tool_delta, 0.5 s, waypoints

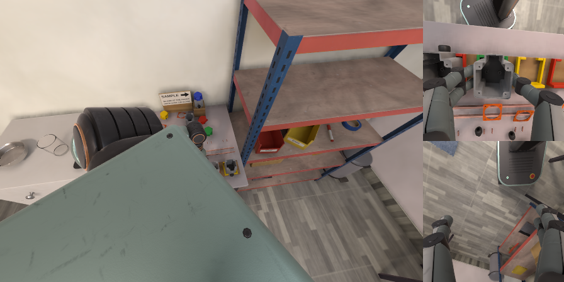R 262 696 -187, 1 100 0, -63 0 78, 126, tips 0 -75 146, 12 74 147, -12 74 147. L -76 716 298, -7 97 -22, -98 -11 -15, 49, tips 0 32 145, 12 -33 146, -12 -33 147. Base. Head 51 57. Camera 795, 0 84 54, 100 0 0

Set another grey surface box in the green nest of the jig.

R499500500500500500500 L495497511505500501485t500486497i500511498m500511498 B500500500 E500500
